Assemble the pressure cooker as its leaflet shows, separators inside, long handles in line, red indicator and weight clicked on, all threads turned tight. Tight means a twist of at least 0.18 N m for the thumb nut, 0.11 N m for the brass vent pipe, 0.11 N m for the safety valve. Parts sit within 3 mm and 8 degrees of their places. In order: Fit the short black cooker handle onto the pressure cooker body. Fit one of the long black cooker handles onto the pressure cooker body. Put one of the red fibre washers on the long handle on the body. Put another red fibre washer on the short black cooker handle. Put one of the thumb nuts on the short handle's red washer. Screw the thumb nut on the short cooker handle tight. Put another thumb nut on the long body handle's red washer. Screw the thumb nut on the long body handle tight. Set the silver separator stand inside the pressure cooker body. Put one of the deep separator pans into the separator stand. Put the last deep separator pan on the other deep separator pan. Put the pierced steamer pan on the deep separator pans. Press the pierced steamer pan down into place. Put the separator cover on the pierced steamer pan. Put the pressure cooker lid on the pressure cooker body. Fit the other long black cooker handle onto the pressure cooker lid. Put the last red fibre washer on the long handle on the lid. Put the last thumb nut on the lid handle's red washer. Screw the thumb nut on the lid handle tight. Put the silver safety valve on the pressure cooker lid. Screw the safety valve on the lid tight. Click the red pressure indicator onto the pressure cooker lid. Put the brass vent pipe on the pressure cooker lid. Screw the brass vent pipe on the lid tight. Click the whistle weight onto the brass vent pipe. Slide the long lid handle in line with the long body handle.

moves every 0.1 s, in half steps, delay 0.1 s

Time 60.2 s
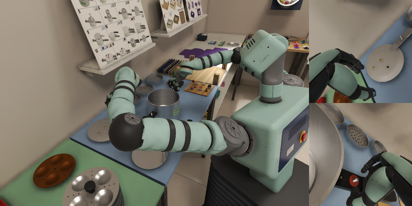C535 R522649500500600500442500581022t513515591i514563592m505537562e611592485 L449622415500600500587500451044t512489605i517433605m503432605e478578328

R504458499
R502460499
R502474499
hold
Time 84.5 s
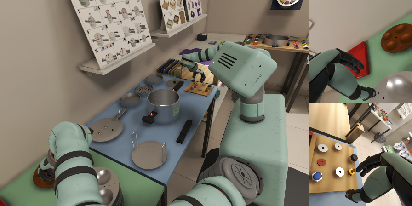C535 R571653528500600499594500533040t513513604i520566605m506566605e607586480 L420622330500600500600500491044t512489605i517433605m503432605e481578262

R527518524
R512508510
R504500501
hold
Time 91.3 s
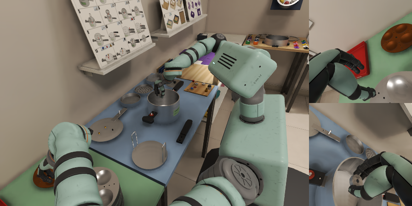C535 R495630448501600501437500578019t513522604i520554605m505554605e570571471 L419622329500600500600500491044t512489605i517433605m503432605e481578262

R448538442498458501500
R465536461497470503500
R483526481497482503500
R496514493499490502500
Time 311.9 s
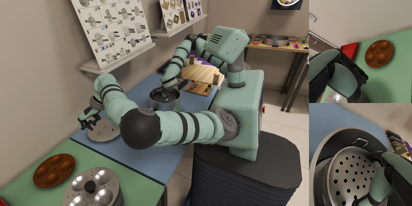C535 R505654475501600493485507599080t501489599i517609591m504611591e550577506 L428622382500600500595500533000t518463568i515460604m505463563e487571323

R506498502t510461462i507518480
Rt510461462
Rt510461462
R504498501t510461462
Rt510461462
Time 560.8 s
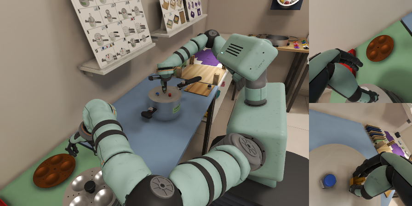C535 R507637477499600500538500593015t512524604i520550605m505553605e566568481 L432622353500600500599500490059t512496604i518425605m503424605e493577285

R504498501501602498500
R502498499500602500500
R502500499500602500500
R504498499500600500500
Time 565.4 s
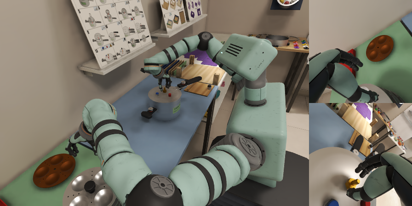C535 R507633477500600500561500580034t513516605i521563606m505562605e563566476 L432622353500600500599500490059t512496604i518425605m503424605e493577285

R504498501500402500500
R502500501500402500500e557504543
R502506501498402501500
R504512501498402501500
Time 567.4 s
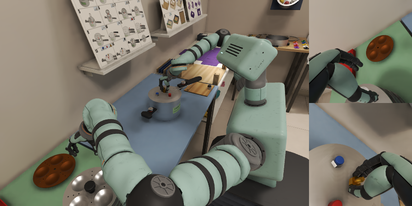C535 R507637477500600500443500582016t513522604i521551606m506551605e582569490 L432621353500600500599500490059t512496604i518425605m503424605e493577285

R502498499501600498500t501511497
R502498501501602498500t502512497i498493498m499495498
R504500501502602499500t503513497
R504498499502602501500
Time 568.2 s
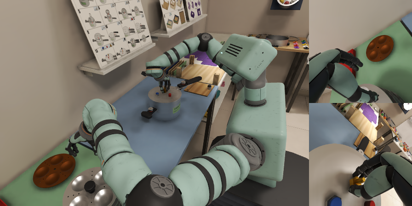C535 R507637477500600500586500550015t512523604i520550606m505552605e557572475 L432622353500600500599500490059t512496604i518425605m503424605e493577285

R502498501500600500500
R502500501500600500500
R504498501500600500500
R504498501500600500500
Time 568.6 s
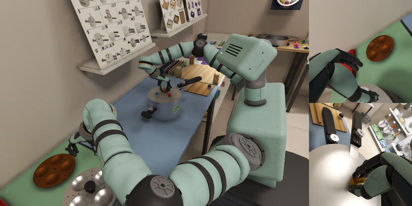C535 R507637477500600500599500485015t512524604i520550606m505552605e554580478 L432622352500600500599500490059t512496604i518425605m503424605e493577285

R504498501500600500500
R506498502500600500500e544558560
R506500502499600502500
R506500502499602502500
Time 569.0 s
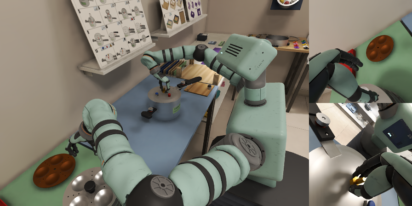C535 R507637477501600501560500420014t512524604i520550606m505552605e564591491 L432622353500600500599500490059t512496604i518425605m503424605e493577285

R504498501499602502500
R503498503499602502500
R503496503499602502500
R503494503499580504500t502510497i499492497m500493497
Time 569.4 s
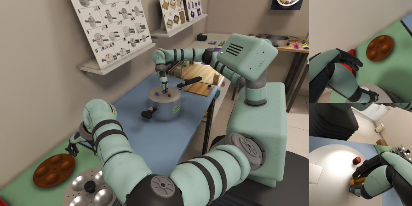C535 R507637477501600501486501401014t512524604i520550606m505553605e581598501 L432622352500600500599500490059t512496604i518425605m503424605e493577285

R503496503497538503500
R502496501
hold
hold
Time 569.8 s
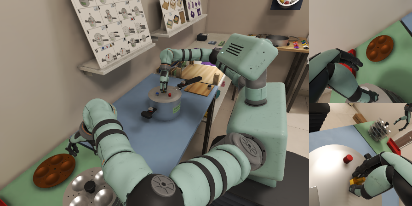C535 R507637477501600499461499408014t512524604i521549605m505552605e586599502 L432622353500600500599500490059t512496604i518425605m503424605e493577285

Rt501505499i499496499m500497499
Rt500501500i500501500m500500501
Rt500499500m500501500
Rt500498500i500502500m500502500
Rt500498500i500502500m500502499
Rt500498500
Rt500499500m500501500
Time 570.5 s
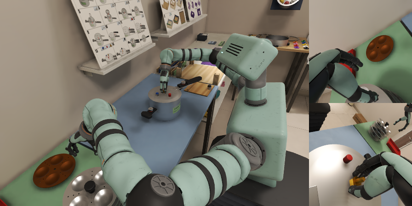C535 R507637477500600499461499408020t512521604i521553606m505555605e586599502 L432622353500600500599500490059t512496604i518425605m503424605e493577285

Rt500501500m500501500
R502494501502476501500t500497500i500506500m500504500
R502486501502434501500t500495500i499510500m500507500
R502482499500406500500
R501480498500396500500t501497500
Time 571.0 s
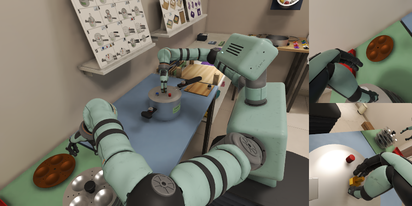C535 R507635477500600500493500400029t512518604i521559606m505560605e576596498 L432621353500600500599500490059t512496604i518425605m503424605e493577285

R501484498500394500500
R503490497502396501500
R503494497502396501500
R502494499502396501500
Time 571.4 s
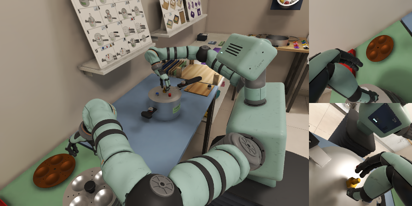C535 R507633477500600499574500433034t513516604i520563606m505563605e560586486 L432622353500600500599500490059t512496604i518425605m503424605e493577285

R502496499502396501500
R504496499502394501500
R504496501502394501500
R504498501502396501500
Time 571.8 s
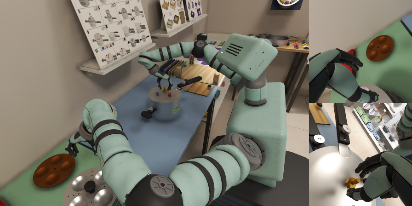C535 R507633477499600499600501506034t513516604i520563606m505563605e555575475 L432622352500600500599500490059t512496604i518425605m503424605e493577285

R504498501502396501500
R504496501502396501500
R504496501502396501500
R504498499500396500500
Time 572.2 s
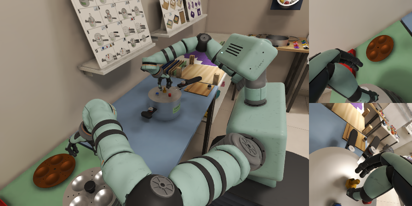C535 R507633478500600500572500570034t513516604i520563606m505563605e561567476 L432622353500600500599500490059t512496604i518425605m503424605e493577285

R502498499500398500500
R502496501499398502500
R502500501499398502500
R504508501498398501500
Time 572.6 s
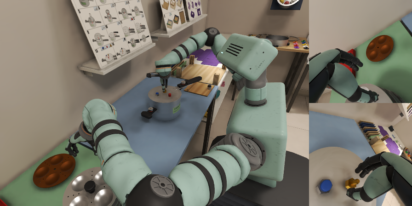C535 R506633477500600500500500600034t513516604i520563606m505563605e574565483 L432622353500600500599500490059t512496604i518425605m503424605e493577285

R504514501498398499500
R504516501498398501500
R503510503499422502500t500505500i500493500m500495500
R503502503499464502500
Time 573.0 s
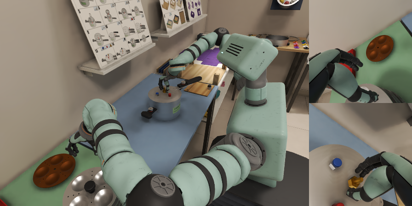C535 R507637477500600501426500568032t513517604i520562606m505562605e588570493 L432622353500600500599500490059t512496604i518425605m503424605e493577285

Rt500505500m500495500
Rt500504500i500493499m500495500
Rt500504500i500493500m500495500
Rt500504500m500495500
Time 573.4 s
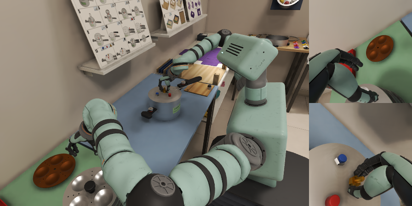C535 R507637477500600500424500565021t513522604i520554605m505556605e590571494 L432622353500600500599500490059t512496604i518425605m503424605e493577285

Rt500499500i499500500m500495500
Rm500495500
Rt500501500i499498499m500499500
Rt500507499i500493499m500498499
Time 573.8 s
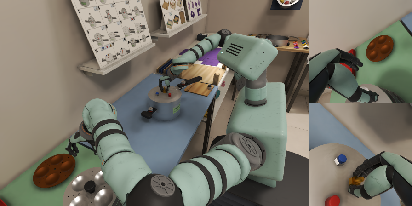C535 R507637477500600500424500565018t513522605i520554606m505552606e590571494 L432622353500600500599500490059t512496604i518425605m503424605e493577285

Rt500511498i499491498m500497498
Ri499492498m500496498
R502498501500522500500
R502500501500564500500t501509498i499492498
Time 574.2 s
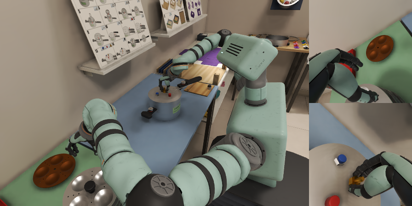C535 R507637477500600500429500570015t512523605i520552606m505551605e588571493 L432622353500600500599500490059t512496604i518425605m503424605e493577285

R502500501500592500500t502510497m500496498
R502500501500600500500t503512497i498492498
R502500501501602498500t503514496i498492497m500496498
R502500501501604498500t504514496i498492497
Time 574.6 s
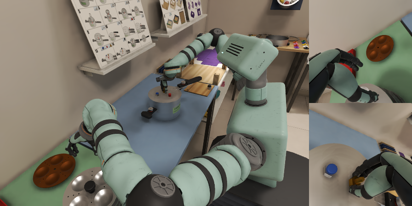C535 R507637477500600499494501600015t511523605i520550606m506551604e572567484 L432622352500600500599500490059t512496604i518425605m503424605e493577285

R502500501502604499500
R502500501502602499500
R502500501500600500500
R502498501500602500500
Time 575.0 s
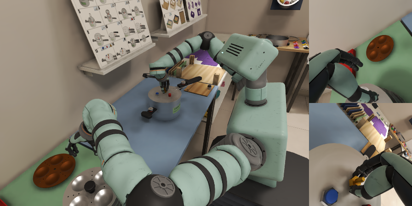C535 R507637477500600500567500575015t511524604i520551606m506551605e560570477 L432622352500600500599500490059t512496604i518425605m503424605e493577285

R502498501500602500500t506514496
R502500501500602500500
R504498501500602500500e484544512
R503498503500602500500
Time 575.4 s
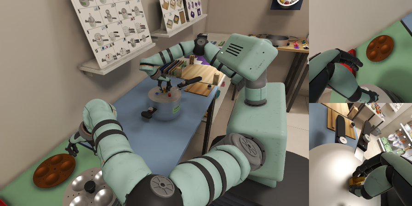C535 R507637477500600500600500496015t512524604i521551606m506551605e554577476 L432622352500600500599500490059t512496604i518425605m503424605e493577285

R503500503500602500500
R503500503500600500500t505513497i498490497
R505500504498602499500
R505500504498602499500
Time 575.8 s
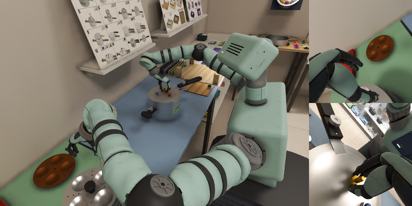C535 R507637477500600501576500435015t512524604i521552606m506551605e559587486 L432622352500600500599500490059t512496604i518425605m503424605e493577285

R505500504500602500500
R505498504499604502500
R505498504498604501500
R506496502498604501500
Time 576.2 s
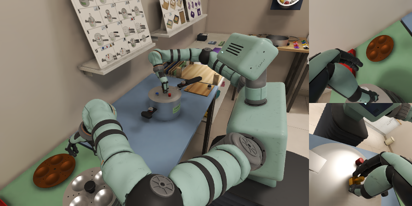C535 R507637477501600501508501400015t513524605i521552606m506551605e574597498 L432622353500600500599500490059t512496604i518425605m503424605e493577285

R506496502498580501500
R506496502498538501500
Rt506513496i498489496m499496499
hold
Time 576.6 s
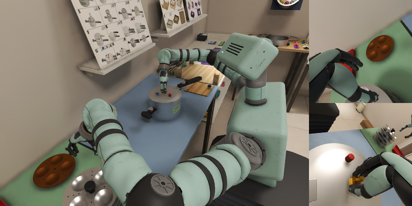C535 R507637477501600500472500404015t513524605i521552606m506552605e583599501 L432622353500600500599500490059t512496604i518425605m503424605e493577285

hold
Rt503507498i499494498m500498499
Rt499500500i499500500m501500500
Rt499499500i500501500m501501500
Rt500498500i500502500m500502500
Rt501498500i500502500m500502500
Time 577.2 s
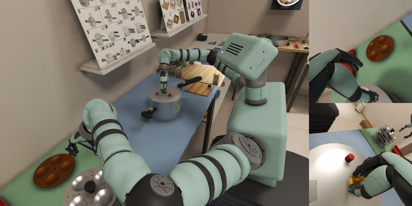C535 R507637477500600500472500404018t512523605i521553606m506553605e583599501 L432622353500600500599500490059t512496604i518425605m503424605e493577285

Rt501497500i500502500m500503500
Rt500498500i500502500
Rt500499500m500503499
Rm500501500
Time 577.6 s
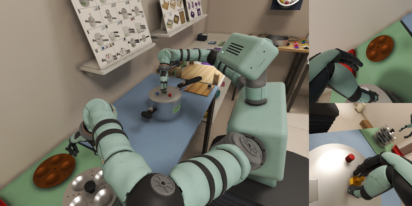C535 R507637477500600500472500404023t513520605i521556606m506557605e583599501 L432622353500600500599500490059t512496604i518425605m503424605e493577285

Rt500501500i499502499
R502492499500478500500t500497500i499506499m500504500
R502486501500436500500t500495500i499507499m500506500
R502482501499408502500i500505500
R501480498499400502500t500497500
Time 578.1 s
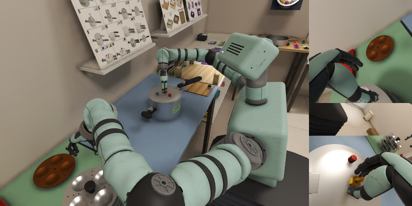C535 R507636478500600500504500400031t513518605i520562605m506561605e573596497 L432621353500600500599500490059t512496604i518425605m503424605e493577285

R501484496502398501500t500499500
R503490497502398501500
R502494499502400501500
R502494499502400501500
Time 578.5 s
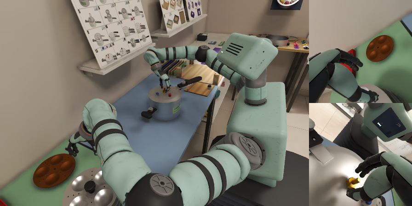C535 R507634477499600499572500431034t513516605i520563606m506563605e559585485 L432622353500600500599500490059t512496604i518425605m503424605e493577285

R504496499502398501500
R504498501502398501500
R504498501502398501500
R504496501502398501500
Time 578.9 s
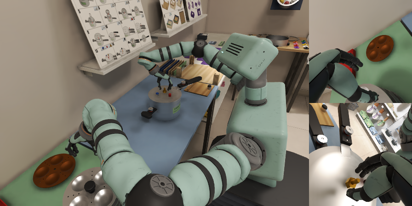C535 R507633477500600499600500501034t513516605i520563606m506563605e555575475 L432622352500600500599500490059t512496604i518425605m503424605e493577285

R504496501502398501500
R504498501502398501500
R504498501500400500500
R504496501500400500500e543486526
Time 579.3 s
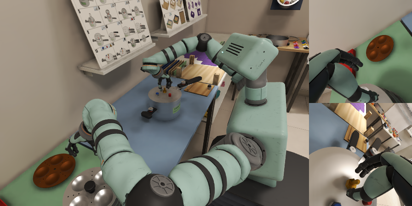C535 R507633477500600500569500572034t513516605i520563606m506563605e561567476 L432622353500600500599500490059t512496604i518425605m503424605e493577285

R502496501499400502500
R502498501499402502500
R502500501499402502500
R504508501499402502500
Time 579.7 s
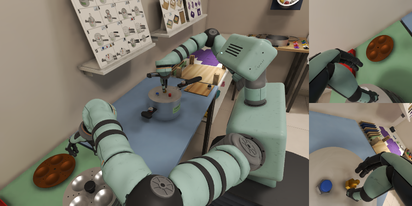C535 R506633477500600500499500600034t513516605i520563606m506563605e574566484 L432622353500600500599500489059t512496604i518425605m503424605e493577285

R504514501498400499500
R504514501498400499500
R504510501498424501500t500506500i500494500m500495500
R503504503498466501500
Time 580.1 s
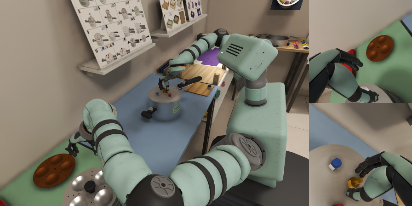C535 R507636477501600501431500572034t513516605i520563606m506563605e588572494 L432622353500600500599500490059t512496604i518425605m503424605e493577285

Ri500494500m500495500
Rt500505500i500494500m500495500
Rt500505500i500494500m500495500
Rt500500499i500494500m500495500
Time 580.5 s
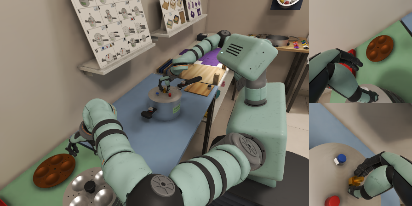C535 R507637477500600500425500566021t512522605i520555606m506556605e589572494 L432622353500600500599500490059t512496604i518425605m503424605e493577285

R502498501499500502500t500499500i500494500m500495500
Ri500499500m500495500
Rm500495500
Rt501506499i499496499m500499499
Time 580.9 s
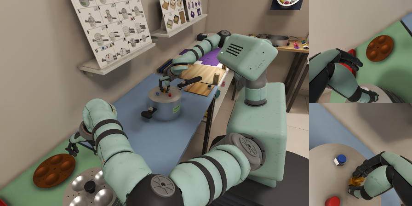C535 R507637477500600500425500566018t512520605i521552606m506551606e589572494 L432622353500600500599500490059t512496604i518425605m503424605e493577285

Rt501510498i499493498m500498498
Rt501511497
R504498499500524500500i499493498m499495498
R502500501501564498500
R502500501501592498500t501509498
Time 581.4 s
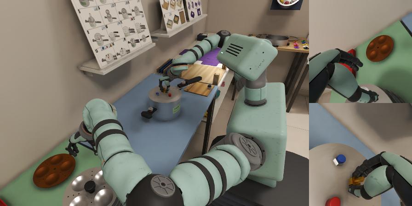C535 R507637477500600499435500576015t512523604i521551606m505551605e584571492 L432621353500600500599500490059t512496604i518425605m503424605e493577285

R502498501502602501500t502510498i498493498m500497499
R502498501502602501500t502512498m500497499
R502498501501602498500t503513497i498493498m500496499
R502498499501602498500t504514496
